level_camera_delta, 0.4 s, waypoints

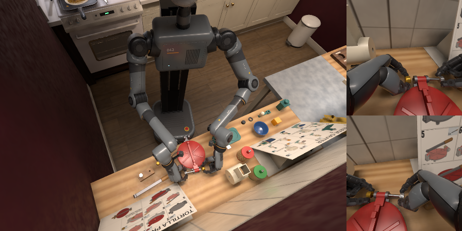R 101 1030 168, 57 79 21, 2 24 -97, 5, tips 17 31 123, 25 60 125, 6 45 63, -14 43 56. L 217 1037 198, -61 77 -19, -46 -15 88, 5, tips 16 -31 123, 25 -62 126, 6 -44 67, -13 -42 60. Base. Camera 1070, 3 89 45, 100 -4 0

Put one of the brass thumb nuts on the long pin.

R499501502500504500495t503511497i499489497m500500500r500500500 L500500500500500500495t502495499i499505499m500500500r500500500 B500500500
